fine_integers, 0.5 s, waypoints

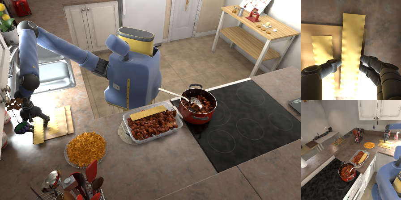R 734 -289 29, 1 -2 -100, 67 -74 2, 50, tips 0 -37 176, 15 35 177, -15 34 178. Base. Camera 1236 609 1093, -67 -23 -71, -36 93 4
73391,-28894,2877,29089,11245,80,4966,0,-3743,17635,1517,3496,17733,-1517,3449,17753,0,0,0

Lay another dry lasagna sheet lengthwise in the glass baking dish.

73194,-28798,4799,28968,11192,151,3466,0,-2953,17502,1517,3044,17649,-1517,2957,17658,48,-48,-3
